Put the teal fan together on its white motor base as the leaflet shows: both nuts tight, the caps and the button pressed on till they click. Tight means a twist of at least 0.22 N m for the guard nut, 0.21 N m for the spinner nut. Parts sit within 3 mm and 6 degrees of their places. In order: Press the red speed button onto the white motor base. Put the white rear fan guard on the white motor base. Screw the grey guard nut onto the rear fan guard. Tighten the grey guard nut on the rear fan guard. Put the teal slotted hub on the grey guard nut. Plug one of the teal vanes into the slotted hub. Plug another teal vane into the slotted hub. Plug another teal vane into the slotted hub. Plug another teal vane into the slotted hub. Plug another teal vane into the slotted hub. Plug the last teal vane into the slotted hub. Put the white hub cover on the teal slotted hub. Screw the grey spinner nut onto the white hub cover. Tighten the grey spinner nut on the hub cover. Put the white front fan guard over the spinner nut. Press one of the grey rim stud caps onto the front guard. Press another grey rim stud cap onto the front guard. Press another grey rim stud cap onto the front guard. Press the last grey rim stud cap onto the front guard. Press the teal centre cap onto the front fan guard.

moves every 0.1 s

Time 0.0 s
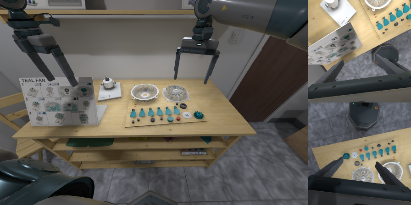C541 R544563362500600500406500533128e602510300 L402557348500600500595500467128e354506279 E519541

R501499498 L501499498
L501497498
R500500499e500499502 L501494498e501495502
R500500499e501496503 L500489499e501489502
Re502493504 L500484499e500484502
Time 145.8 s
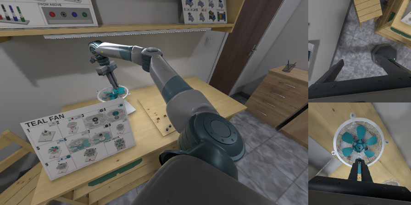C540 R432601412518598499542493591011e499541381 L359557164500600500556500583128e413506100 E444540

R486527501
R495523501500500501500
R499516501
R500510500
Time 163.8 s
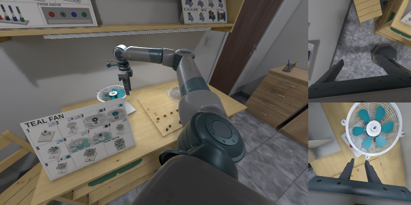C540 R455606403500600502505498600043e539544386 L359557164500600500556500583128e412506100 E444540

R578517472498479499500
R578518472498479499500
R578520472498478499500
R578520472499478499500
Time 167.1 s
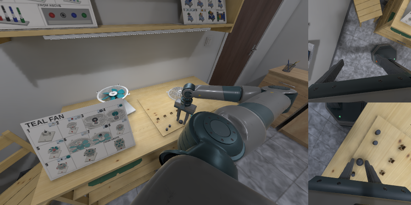C540 R550648370500600499421500561043e624565332 L358557164500600500556500583128e412506100 E444540

hold
R500501499500500500460
R501500500500500500460
R501500500500500500460
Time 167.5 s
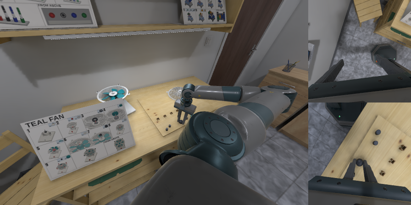C540 R550648370500600500421500561028e624565333 L358557164500600500556500583128e412506101 E444540

R501499500500500500490
R500496499500500500490
R500490499500500500490
R497481500e500502500
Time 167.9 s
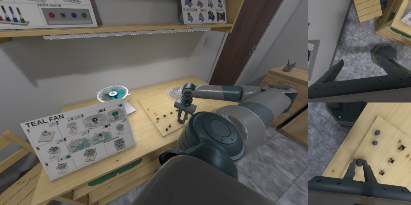C540 R550647370500600499421500561028e624565332 L358557164500600500556500583128e411506100 E444540

R492471503
R481465507500498500500
R468463512500494500500
R452466516500488500500e468491549
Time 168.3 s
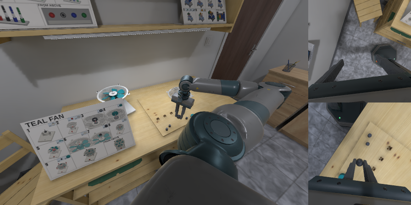C540 R542635373500600500419500558028e621563337 L358557165500600500556500583128e411506101 E444540

R439471521500483500500e456490560
R431474523500480500500e445489565
R428476525500478500500
R427477525500477501500
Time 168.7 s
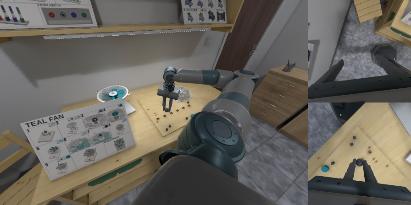C540 R523628380501600499409501541028e605560358 L358557164500600500556500583128e412506100 E444540

R426477525501477501500
R426477524501477501500
R426477525501477501500
R426477525500477501500
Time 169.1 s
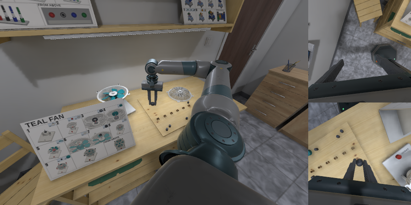C540 R498620388500600499401500516028e582554374 L358557164500600500556500583128e412506100 E444540

R426477525500478501500e427481530
R426477525501478501500e427480525
R427476525501478501500e426480520
R427477525501477501500e425481515
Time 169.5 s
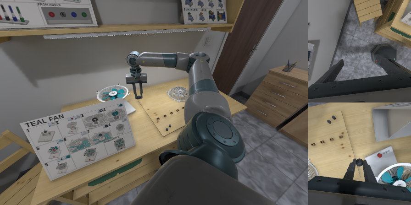C540 R471612398500600499401500486028e557547384 L359557164500600500556500583128e412506100 E444540

R426479525501477500500
R425482526501477500500
R425484526501477501500
R428487525501477501500
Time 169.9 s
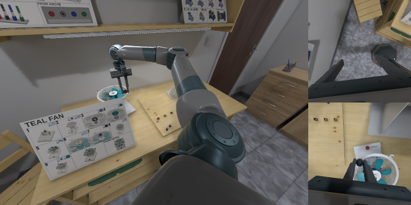C540 R445605407501600498408500460028e531542386 L359557164500600500556500583128e413506100 E444540

R433489523502478501500
R442493520502478501500
R452496517502478501500
R464501513501477501500
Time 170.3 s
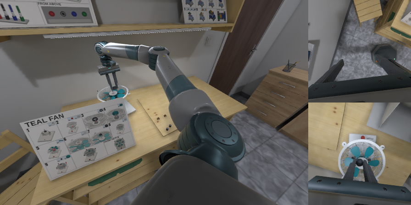C540 R426603413500600499422500438028e507540384 L359557164500600500556500583128e413506100 E444540

R477507510501477501500
R488509506501479501500
R495508503501482501500
R499506501500487500500
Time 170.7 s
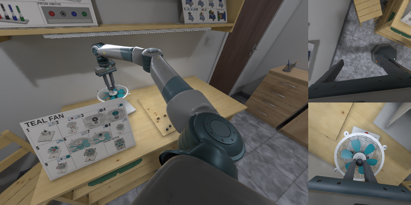C540 R421606415500600500438500421028e500542382 L359557164500600500556500583128e413506100 E444540

R501504501500493500500
hold
hold
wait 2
R502501499
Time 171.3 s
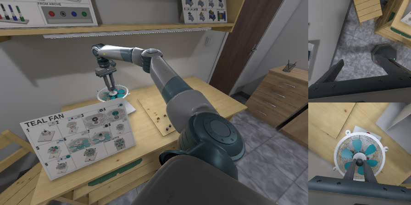C540 R421607415500600500442500419028e499543382 L359557164500600500556500583128e413506100 E444540

R503502499
R503505499
R502507499
R501508499
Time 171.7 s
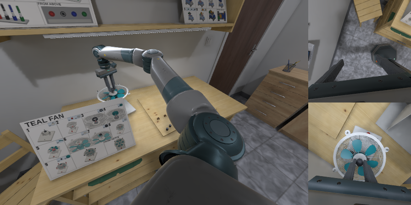C540 R421609415500600500441500419028e500544382 L359557164500600500556500583128e413506100 E444540

R501508499e499501499
R501506500
hold
R502501499500500500500
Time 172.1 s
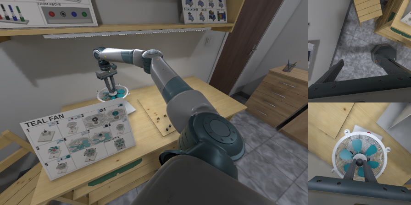C540 R421611415500600500442500419028e500544382 L359557164500600500556500583128e413506100 E444540

hold
hold
hold
R501500499500513500500
R501500499500527500500
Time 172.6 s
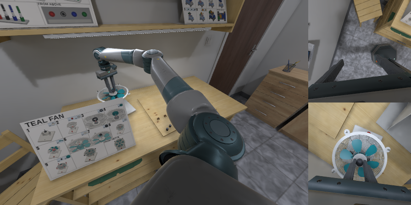C540 R421611415500600500439500421028e500544382 L359557164500600500556500583128e413506100 E444540

R501500499500545500500
R501500499500557500500
R501500499500565500500
R501500499500569500500
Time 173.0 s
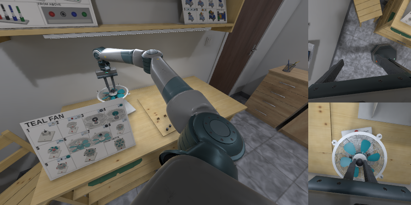C540 R421611415500600500409500459028e500544382 L359557164500600500556500583128e413506100 E444540

R501500499500570500500
R501500499500570500500e498497498
R501500499500570500500
R501500499500570500500
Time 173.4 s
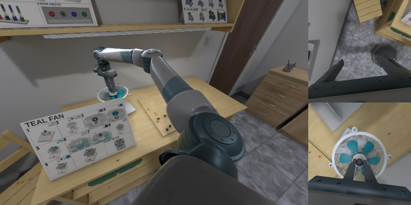C540 R421611415500600500411500546028e500543382 L359557164500600500556500583128e413506100 E444540

R501500499500570500500
R501500500500570500500
R501500500501570500500
R501500500501570500500
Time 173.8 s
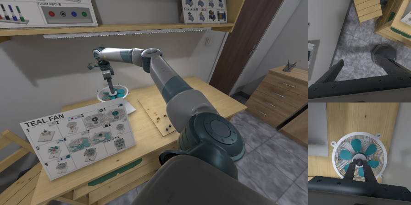C540 R421611415500600500473500596028e499542382 L359557164500600500556500583128e413506100 E444540

R502500500501570500500e498497499
R502500500501570500500
R502500500501570500500
R502500499501570500500
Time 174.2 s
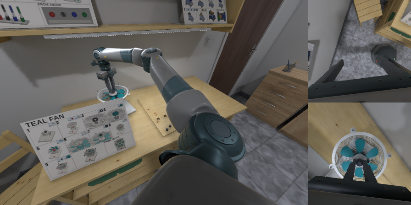C540 R421612415500600500542500591028e499542381 L359557164500600500556500583128e413506100 E444540

R502500499501570500500
R502500499501570500500e497496499
R502500499500570500500
R502500499500571500500
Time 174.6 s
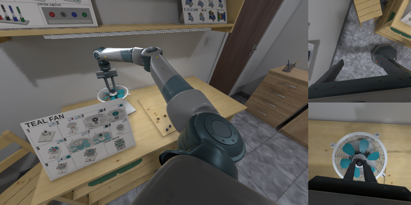C540 R421612415499600500597501523028e500541381 L359557164500600500556500583128e413506100 E444540

R502500499500571500500
R502500499500570500500
R502500499500570500500e496495498
R502500499500570500500
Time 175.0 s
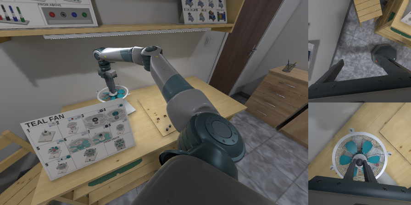C540 R421612415500600500583501445028e500540381 L359557164500600500556500583128e413506100 E444540

R502500499500570500500
R502500499500568500500
R502500499500558500500
R502500499500545500500
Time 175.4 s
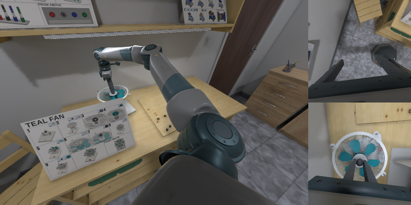C540 R421612415500600500529500404028e500538381 L359557164500600500556500583128e413506100 E444540

R502500499500528500500
hold
hold
hold
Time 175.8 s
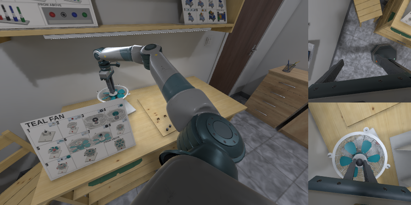C540 R421612415500600500497500400028e500538381 L359557164500600500556500583128e413506100 E444540

hold
R502500499500500500512
hold
hold
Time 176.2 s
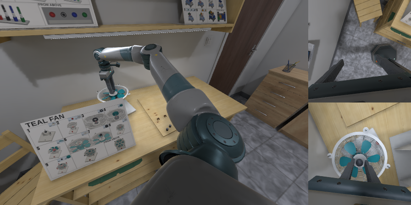C540 R421612415500600500496500400040e500538381 L359557164500600500556500583128e413506100 E444540

hold
R500499500500497500500
R500499500500487500500
R500499500500473500500
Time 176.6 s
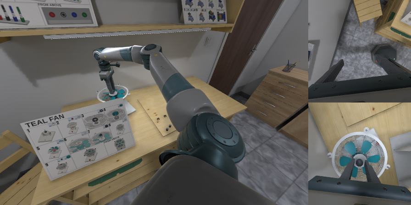C540 R421612415500600500500500400040e499538381 L359557164500600500556500583128e413506100 E444540

R501499500500456500500
R501499500500443500500
R501499500500435500500
R501499500500431500500e497504500
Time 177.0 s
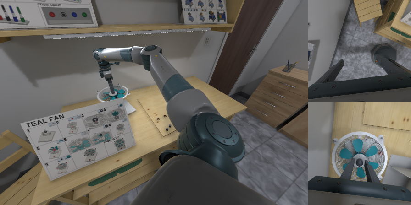C540 R421612415500600500555500417040e499539381 L359557164500600500556500583128e413506100 E444540

R501499500500430500500
R501499500500430500500
R501499500500430500500
R502499500500430500500
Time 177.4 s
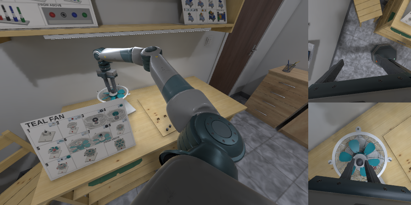C540 R421612415500600500596500473040e500541381 L359557164500600500556500583128e413506100 E444540

R502500499500429500500
R501499499500429500500e498501499
R501499500500429500500
R501498500500430500500
